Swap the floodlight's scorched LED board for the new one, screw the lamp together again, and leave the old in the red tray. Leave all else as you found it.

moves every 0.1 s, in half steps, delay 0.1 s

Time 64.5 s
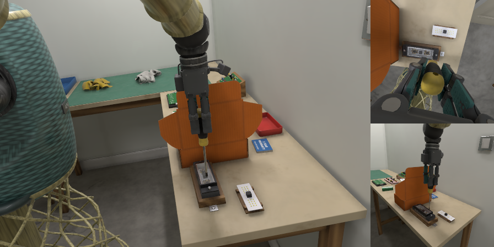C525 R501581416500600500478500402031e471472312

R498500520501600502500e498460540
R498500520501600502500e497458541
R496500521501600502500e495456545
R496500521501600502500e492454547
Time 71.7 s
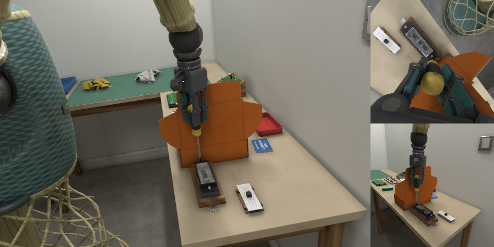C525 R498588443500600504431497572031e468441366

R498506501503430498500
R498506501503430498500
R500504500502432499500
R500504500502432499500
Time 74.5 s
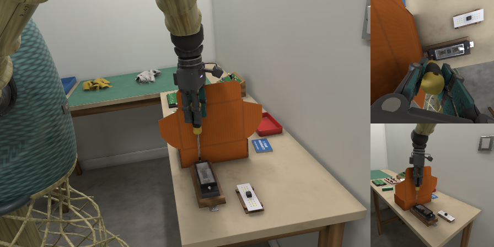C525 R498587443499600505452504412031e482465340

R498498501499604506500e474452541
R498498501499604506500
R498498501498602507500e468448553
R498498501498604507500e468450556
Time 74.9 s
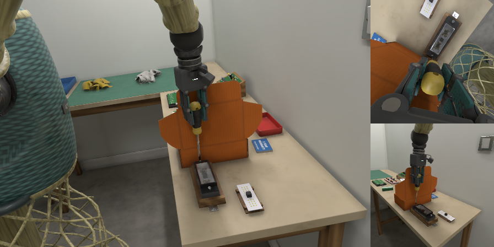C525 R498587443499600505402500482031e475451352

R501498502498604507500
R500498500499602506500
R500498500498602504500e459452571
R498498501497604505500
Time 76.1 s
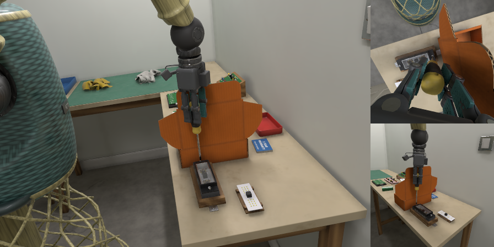C525 R498586443499600505561497580031e449428399

R500498500498602504500
R498498501499602506500e465496566
R498498501499602506500
R500500497499596506500
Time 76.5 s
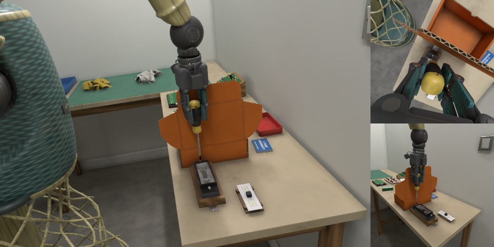C525 R498586444499600505597499523031e442427410

R500500500498566504500e478504543
R498500501498532501500
R500500500500510500500
hold
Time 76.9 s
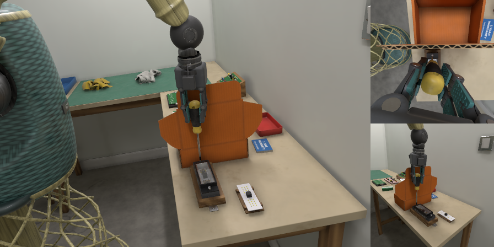C525 R498586443500600505598501480031e437428420

hold
R500500503500500500500
R498502504
R500508503
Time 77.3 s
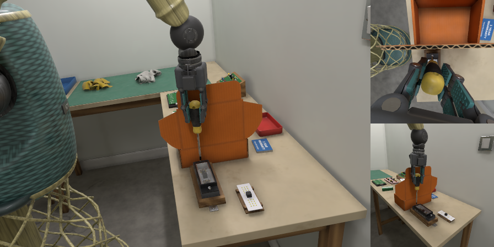C525 R499586444499600505598502480031e437428420

R498512501500498500500
R500508500500486500500
R498504501500470500500
R497502500500440497500
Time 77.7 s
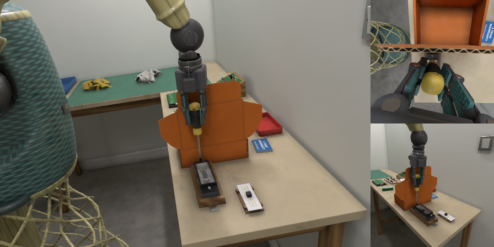C525 R498588444499600505599501488031e439428420

R497502500502412496500
R497504500502400496500
R497504500502398496500
R497504500502396496500e545508418
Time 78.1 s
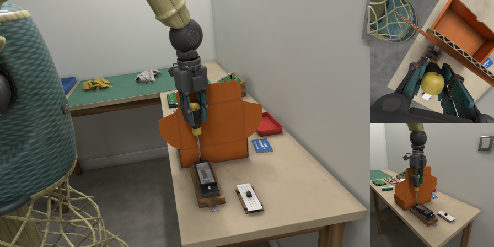C525 R498588444500600504586498551031e443428410

R497504500502396496500
R498504497503398498500
R498504497502398496500
R499504498502396496500
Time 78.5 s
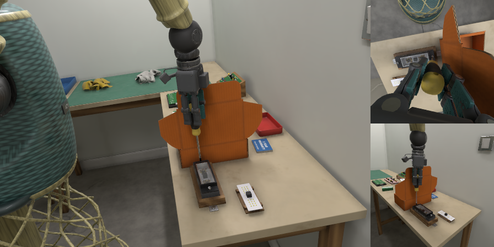C525 R498588443500600505524496597031e452430394

R499504498502398496500e549530417
R499504498502398496500
R500506497503396498500
R502506499503396498500
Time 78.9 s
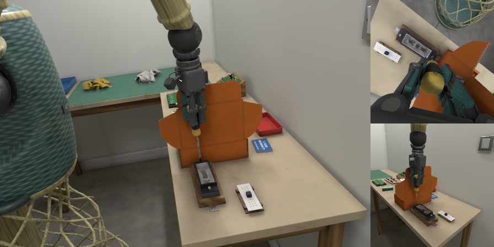C525 R498588443500600504448497585031e460434379

R500506500503398498500e550552412
R500506500503398498500
R500506500503398498500e549562417
R500506500503396498500
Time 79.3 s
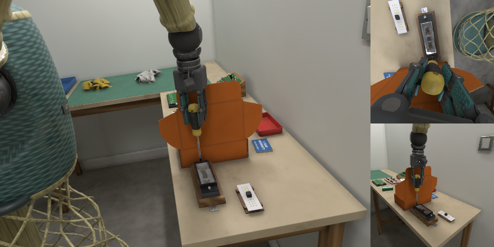C525 R498588443501600504403500524031e469443363

R500506500503396498500
R498506501503398498500e542566434
R498506501503398498500
R498506501502396499500
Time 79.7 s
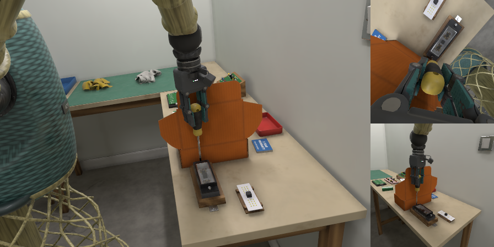C525 R498588443501600505415503448031e477455349

R498506501500396497500e531560455
R497506502500398497500
R497506500500404497500
R497506500500440500500e517536479
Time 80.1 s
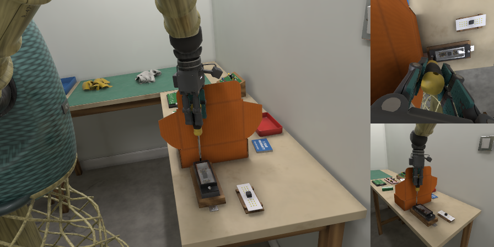C525 R498588443501600505485505401031e484467339

hold
hold
hold
R497496500
R497488500500500503500
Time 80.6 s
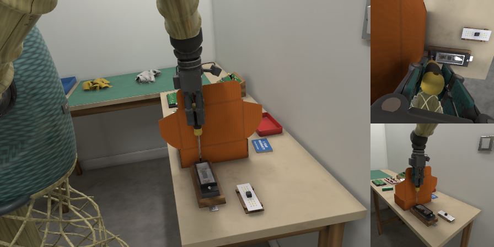C525 R498588444500600505494505400031e485470337

R499488498
R499494498500508500500
R498498501500544503500
R498500501499582506500e484464525
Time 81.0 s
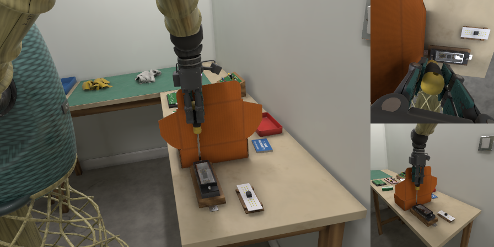C525 R498587443499600505492505400031e484469337

R500498503499600506500
R498498501498602504500e477452539
R498498501498604507500
R500498500499604506500
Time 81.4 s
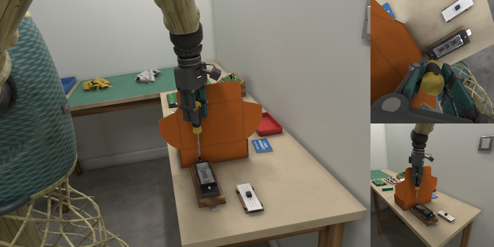C525 R498587443499600505429503430031e479460344

R500498500499602506500e469448550
R498498501498602507500
R498498501498604507500
R500498503499602506500e461450564
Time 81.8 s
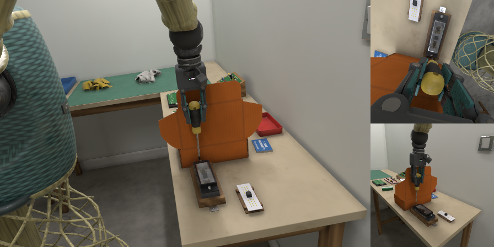C525 R498587443499600505400499502031e473448355

R500498503499602506500
R500498500499604506500e459456571
R500498500498604507500
R498498501498602507500
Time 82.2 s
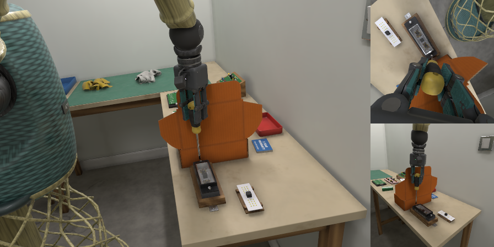C525 R498586443499600506432495573031e464437370

R500498500498602504500e457470575
R500500500498602504500
R500500500499602506500
R500498500499602506500
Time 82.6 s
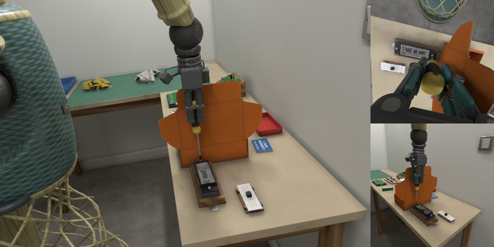C525 R498586443500600505505495600031e454430386

R498498501498604507500
R498498501498604507500e465490569
R501498502499602506500
R503500500499602506500
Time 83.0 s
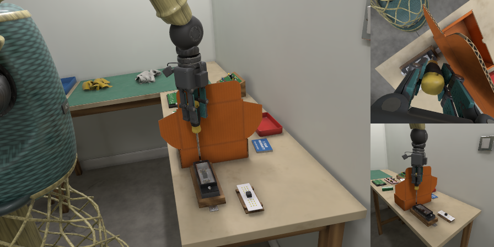C525 R498586444499600505575498566031e446427402

R500498500499602506500
R498498501498596504500
R498498501498564504500e476504544
R500500500498530501500
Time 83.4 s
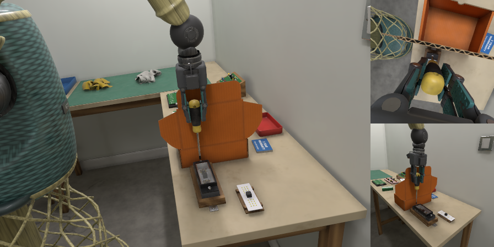C525 R498586444499600505600501494031e438427418

R500500497500512500500
hold
hold
hold
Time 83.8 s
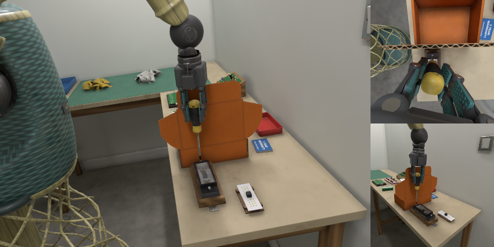C525 R498586444499600505598502480031e436427420

R501504502
R502506503
R501510502
R501512502500498500500
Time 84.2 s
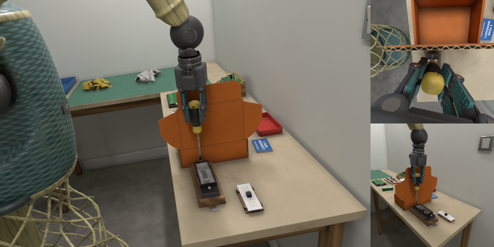C525 R499586444499600505598502480031e437428421

R500508500502486499500
R498504501502470499500
R498504501502440496500
R497504500502410496500
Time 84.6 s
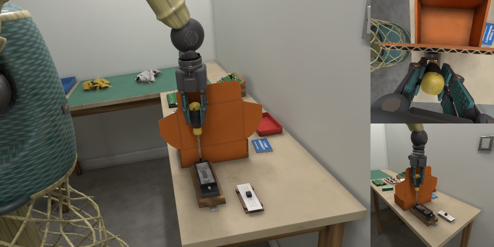C525 R499588444499600505600501491031e439428419

R497504500502398496500e543502425
R497504500502396496500
R499504498502396496500
R497506500502396496500
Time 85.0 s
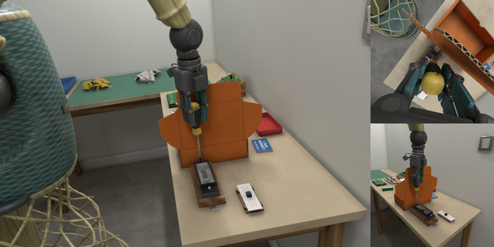C525 R498588444500600504580498560031e446428406

R497506500502398496500e546516420
R499506498502396496500
R499506498503396495500
R499506498505396496500
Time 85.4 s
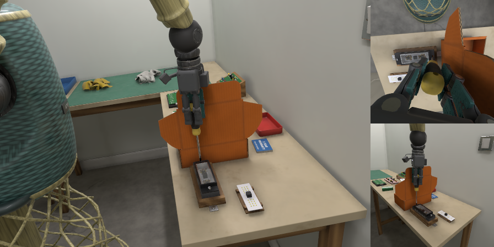C525 R498588444500600504514496599031e454430391

R499506498502396496500
R499506498502396496500e550540415
R499506498503396498500
R499506498503396498500
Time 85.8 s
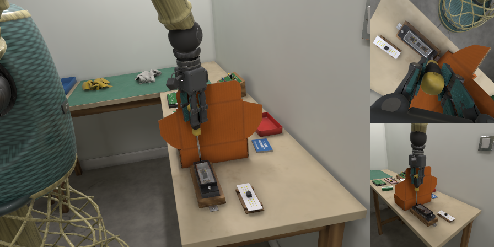C525 R498588443501600504440497580031e462436375

R500506500503398498500
R500506500503396498500e549562420
R500508500503396498500e549566420
R500508500503396498500e547568427
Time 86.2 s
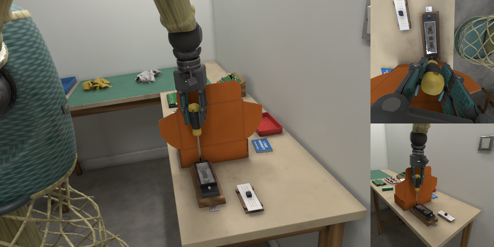C525 R498588443501600504401500514031e471446359

R498508501503396498500e540568435
R498508501503396498500e535564444
R497508502502396496500e534562450
R497508502500398497500e532560457
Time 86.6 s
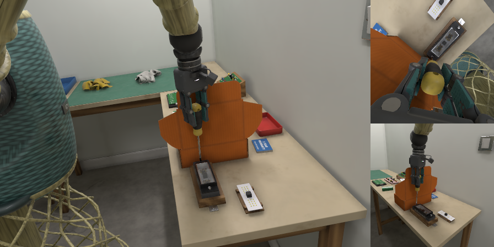C525 R498588443501600505421503439031e479458346

R498508501500396497500e527556463
R498508501500402497500e524550469
R497508500502440499500
R499508498501480502500
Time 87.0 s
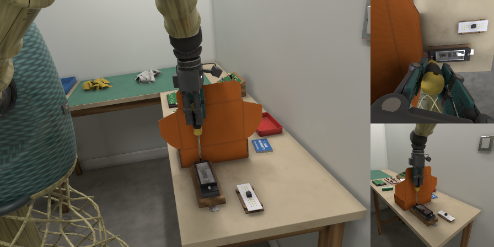C525 R498588444501600505485505401031e484468339

R497508500500496503500
hold
R498506501
R499498498
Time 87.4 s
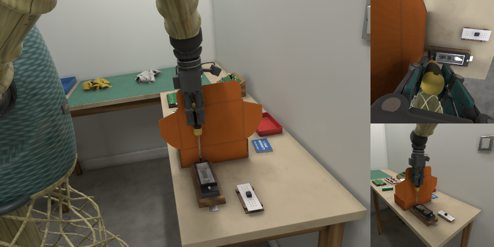C525 R498588444500600505494505400031e484469337

R499490498
R497488500
R498492501498506501500
R498496501500544503500
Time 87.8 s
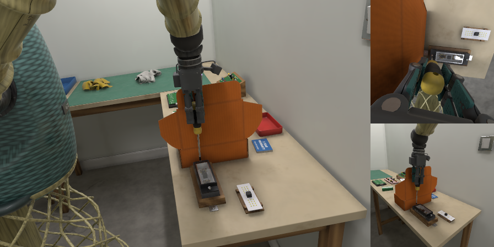C525 R498587443499600505494505400031e484469337

R501498502499584506500e485464522
R498498501499600506500
R498500501498602504500e477452539
R498498501498604504500
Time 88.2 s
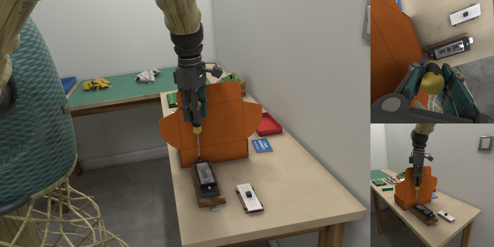C525 R498587443499600505444504417031e481462341

R500498500499604506500
R501498502499602506500e472452548
R500498503498602507500
R498500501498604507500
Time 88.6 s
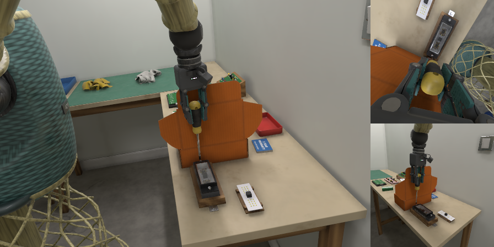C525 R498586443500600505402501482031e475451351

R498498501499602506500
R498498501499602506500e461454564
R500498500499604506500
R503498500499604506500
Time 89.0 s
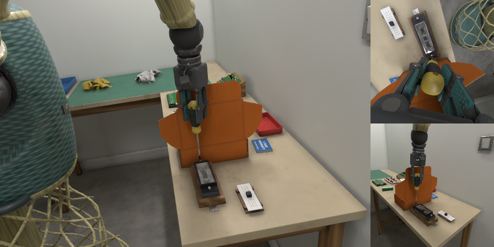C525 R498586444499600505418496558031e466440366

R501498502498602507500e459466574
R498498501498602507500
R498500501498602504500e460474572
R500498500498604504500
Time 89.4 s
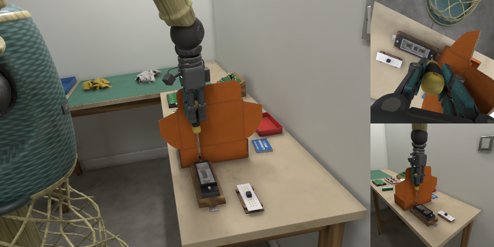C525 R498586444499600505485495599031e457432382

R500498500499604506500
R501498502499602506500
R500500500499602506500
R500498500499602506500
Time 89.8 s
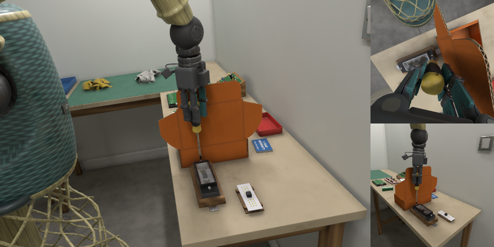C525 R498586444499600505560496580031e448428398

R498498501499602506500e465496569
R498498501498602507500
R500500500498596507500
R501500502500566503500
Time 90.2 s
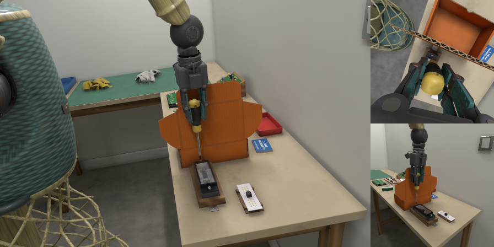C525 R498586444499600505599500513031e440427414

R500498500500532500500
R499498498500510500500
hold
hold
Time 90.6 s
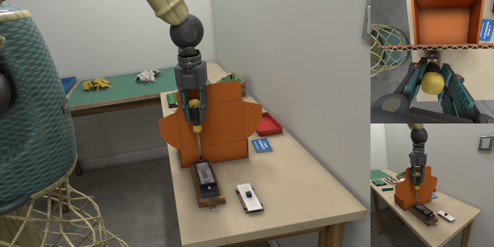C525 R499585444500600505598501480031e436427421

R501502502
R500506500500500500500
R498512501
R498514501500498500500
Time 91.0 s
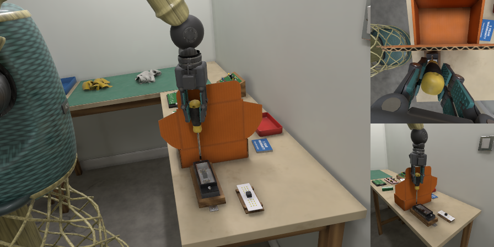C525 R499586444499600505598502481031e437428421

R498508501500488500500e514504486
R498504501500470497500
R499504498500438497500
R499504498502410496500
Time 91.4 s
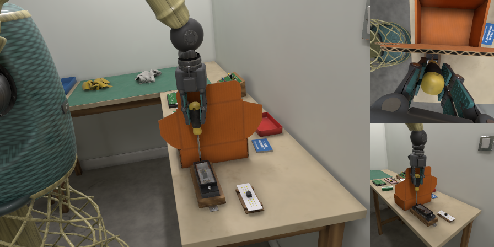C525 R498588444500600505600501492031e439428419

R499504498502398496500
R497504500502396496500
R497504500502398496500e546508420
R497506500502396496500
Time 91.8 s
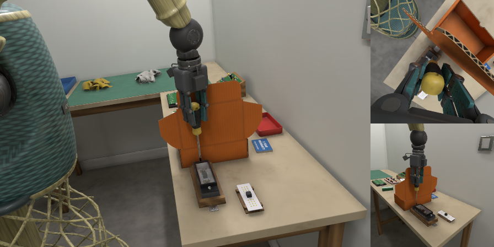C525 R498588444500600504580498560031e445428406

R498506497502396496500
R498506497502396496500
R497506500502396496500
R499506498502396496500e549532417
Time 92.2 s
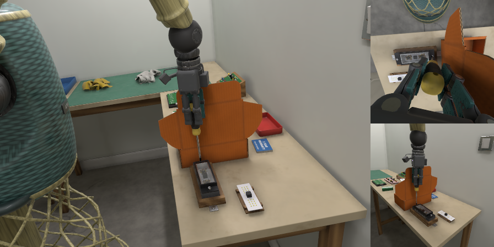C525 R498588443500600504514496599031e454430391

R499506498502396496500
R499506498503396498500
R500506500503396498500
R500506500503396498500e554554411
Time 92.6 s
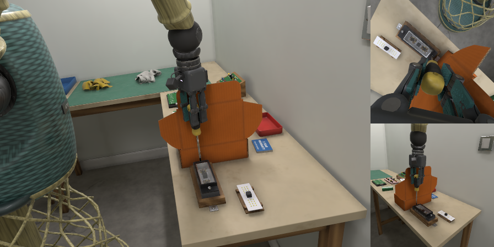C525 R498588443500600504440497580031e462436375

R500506500503396498500
R500506500503396498500e551564416
R500508500503394498500
R500508500503396498500
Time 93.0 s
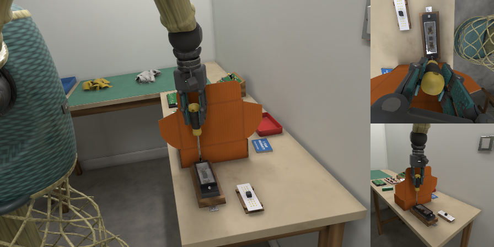C525 R498588443501600504401500514031e472446359

R498508501503396498500e540566435
R500508503503396498500e538568439
R498508501502396499500e535564447
R498508501500396497500e531560455
